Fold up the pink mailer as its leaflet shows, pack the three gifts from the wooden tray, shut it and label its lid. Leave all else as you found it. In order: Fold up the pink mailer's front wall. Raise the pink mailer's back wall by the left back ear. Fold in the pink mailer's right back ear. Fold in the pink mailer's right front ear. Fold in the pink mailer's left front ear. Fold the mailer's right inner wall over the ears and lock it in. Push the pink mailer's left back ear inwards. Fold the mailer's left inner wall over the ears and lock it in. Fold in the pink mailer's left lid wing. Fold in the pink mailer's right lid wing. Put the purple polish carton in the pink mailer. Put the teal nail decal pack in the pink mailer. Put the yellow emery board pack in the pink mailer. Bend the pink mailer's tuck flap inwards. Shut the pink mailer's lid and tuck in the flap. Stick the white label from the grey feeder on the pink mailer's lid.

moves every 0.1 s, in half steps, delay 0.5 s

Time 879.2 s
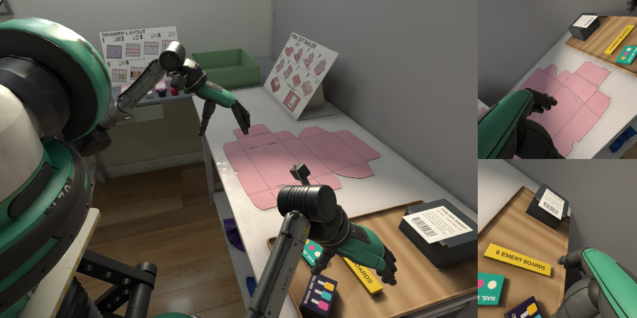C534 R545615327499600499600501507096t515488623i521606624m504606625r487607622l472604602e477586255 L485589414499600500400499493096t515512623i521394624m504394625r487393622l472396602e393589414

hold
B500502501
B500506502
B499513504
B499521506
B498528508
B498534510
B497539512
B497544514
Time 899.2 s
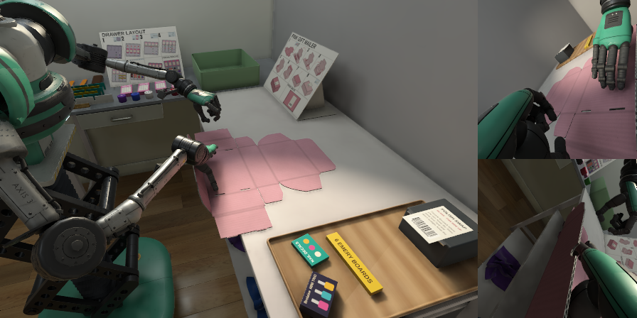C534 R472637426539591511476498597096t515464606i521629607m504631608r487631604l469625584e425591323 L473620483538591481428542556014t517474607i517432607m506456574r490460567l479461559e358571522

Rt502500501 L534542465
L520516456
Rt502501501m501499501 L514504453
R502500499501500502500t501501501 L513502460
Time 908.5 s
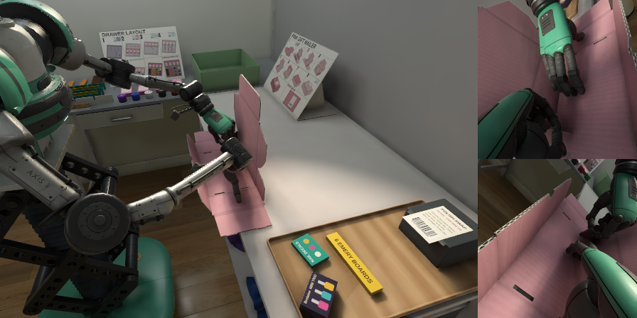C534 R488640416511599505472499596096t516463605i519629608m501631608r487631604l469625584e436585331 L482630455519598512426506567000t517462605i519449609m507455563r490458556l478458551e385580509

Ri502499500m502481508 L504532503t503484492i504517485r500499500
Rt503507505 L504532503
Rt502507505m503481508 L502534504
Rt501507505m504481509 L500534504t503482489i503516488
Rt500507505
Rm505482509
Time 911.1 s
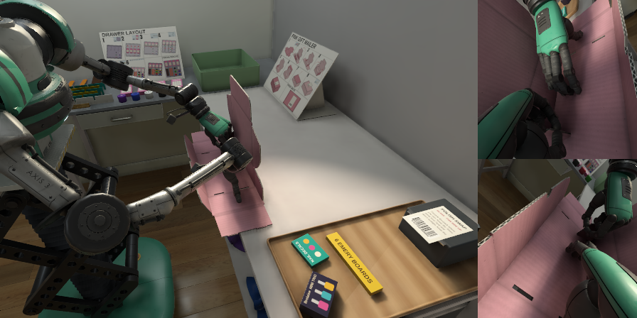C534 R487639415510599504471499596096t514464606i521630607m503630608r487631604l469625584e436585331 L480631454519597513423507564000t516463606i520450607m507455562r490456555l478458550e383582509

R528490396493500499500m497508495
R528492396493500499500m497504498
R528492396493500499500
R537492401493500499500
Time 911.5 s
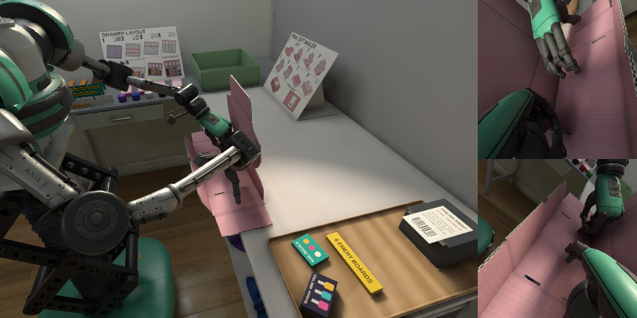C534 R489633401500600494473506596096t514466607i522630607m508619614r487631604l469625584e438580325 L480632454520597513423507564000t516464606i520450607m507455562r490457555l478458550e383582509

R549494410
R570498435496500500500
R589502468
R598502504
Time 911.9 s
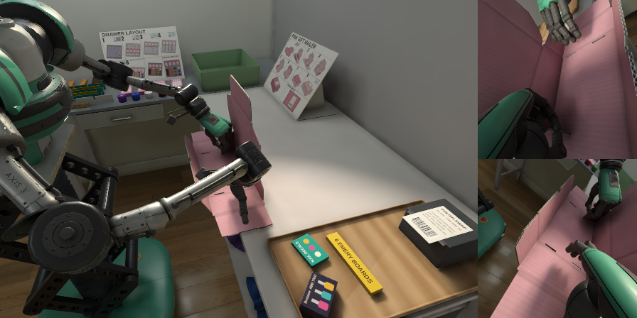C534 R493630380501599490473510596096t515464606i521630607m505630608r487631604l469625584e435576315 L480632454520597513423507564000t516464606i520450607m507455562r490457555l478458550e383582509

R594504531
R580504547
R547504561500500500500
R515506564
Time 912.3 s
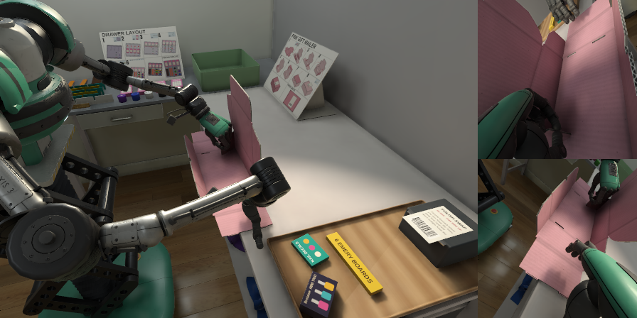C534 R502628364502599487473513596096t515464606i521630607m504631608r487631604l469625584e437573314 L480632454520597513423507564000t516464606i520450607m507455562r490457555l478458550e383582509

R493508557503500501500
R481510539504500500500
R466516508510502502500e474528453
R451520482511504504500
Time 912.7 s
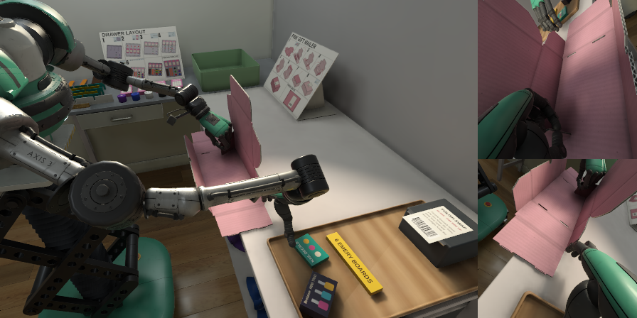C534 R520628369501599487473513596096t515464606i521630607m504631608r487631604l469625584e451566337 L480632454520597513423507564000t516464606i520450607m507455562r490457555l478458550e383582509

R440522479509506504500
R432522490505508502500 L498540505
R430518499503508501500i502500500 L499532507
R432514503501508502500 L499522507
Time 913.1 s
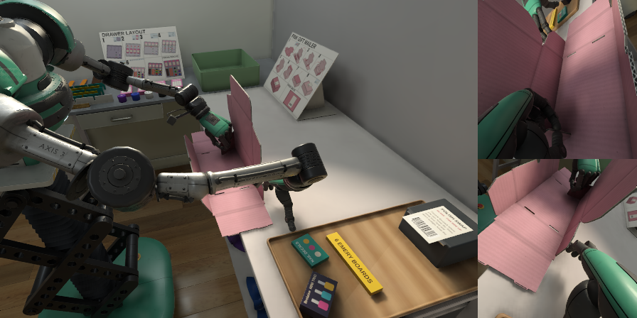C534 R518629379502599489473511596096t515464606i521630607m504631608r487631604l469625584e449570335 L480632454520597513423507564000t516464606i520450607m507455562r490457554l478458550e383582509

R435512504501508502500 L498512505
R437510507501508502500 L498506505
R445510524500508500500 L500504504
R455508540501510497500i499500500
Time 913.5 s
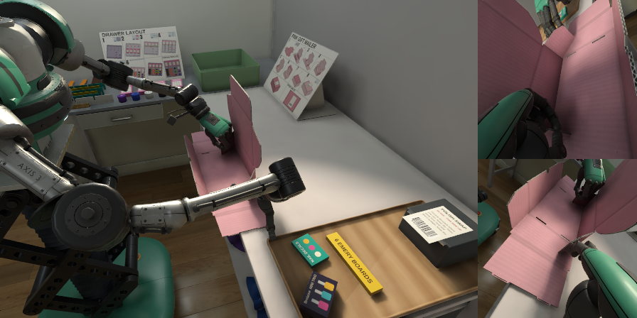C534 R506632376500600495477505597096t515464606i520630607m504631608r487631604l469625584e441575323 L480632454520597513423507564000t516464606i520450607m507455562r490457555l478458550e383582509

R464510552500512496500e487504491
R469508554501514493500e488506495
R475508557500520491500
R479506560501526488500 L501510502
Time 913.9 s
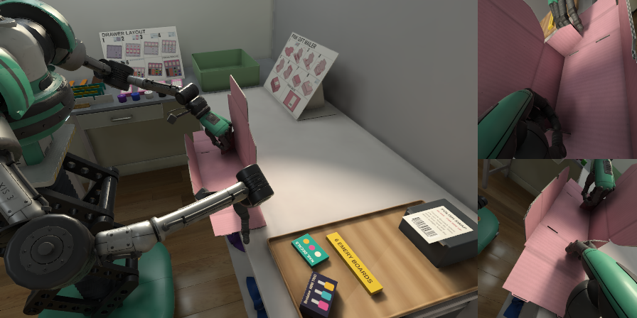C534 R493635376499600495483505599096t515464606i522630607m504630608r487631604l469625584e431578311 L480631454518597513423506564000t516464606i520450608m507455562r490457555l478458550e383581510

R488506560501528488500m500500499 L501518502
R496506558499530489500 L501528502
R508504556499532489500 L498536501501500502500
R514504554500528491500l500502498 L498544501
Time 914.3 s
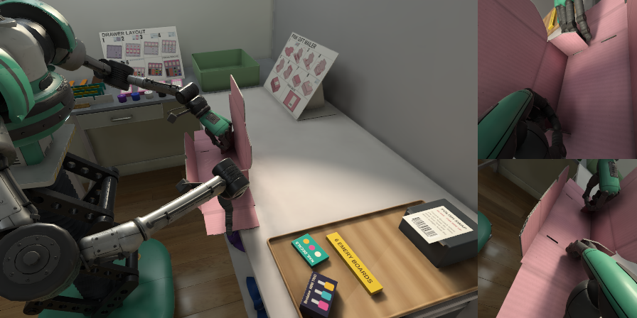C534 R485636385502600495492505600096t515464606i521630607m504630608r487631604l469625584e427579309 L480631455518598512423506564000t516464607i520450608m507455563r490457555l478458550e383581510

R513504534500518496500 L496546502
R509502513 L496544502
Rl499502497
hold
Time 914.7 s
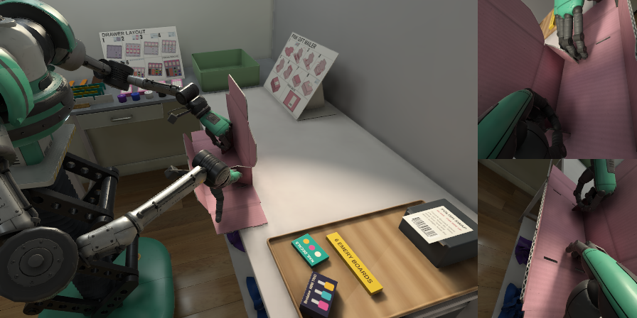C534 R482637398510599493515505599096t515464606i521630607m504630608r487630605l469624585e425584313 L480632455519597512423507563000t516464606i520450607m507455562r490457556l478458550e382582509

hold
Rl499503496
R507504501
R510504502
